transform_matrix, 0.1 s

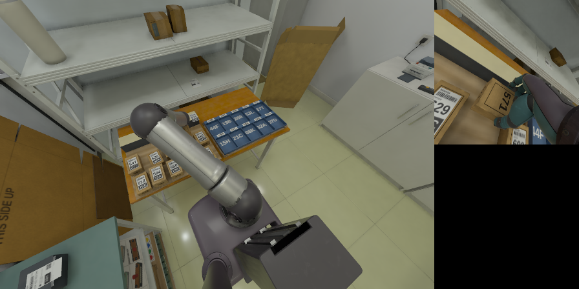R 665 37 870, 0 0 -100, 100 -6 0, 49, tips 15 2 125, 15 89 126, 6 43 66, -10 40 59, -21 40 53. Base. Camera 6 121 1619, 49 -27 -83, -47 -88 0
matrix: 0.064 0.998 0.005 0.665 0.998 -0.064 0.000 0.037 0.000 0.005 -1.000 0.870; gripper: 0.049; thumb: 0.015 0.002 0.125; index: 0.015 0.089 0.126; middle: 0.006 0.043 0.066; ring: -0.010 0.040 0.059; little: -0.021 0.040 0.053
base: 0.000 0.000 0.000

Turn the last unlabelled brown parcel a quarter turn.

matrix: 0.021 1.000 0.004 0.628 1.000 -0.021 -0.001 0.043 -0.001 0.004 -1.000 0.879; gripper: 0.034; thumb: 0.015 0.017 0.125; index: 0.016 0.074 0.126; middle: 0.006 0.043 0.064; ring: -0.010 0.040 0.058; little: -0.021 0.041 0.052
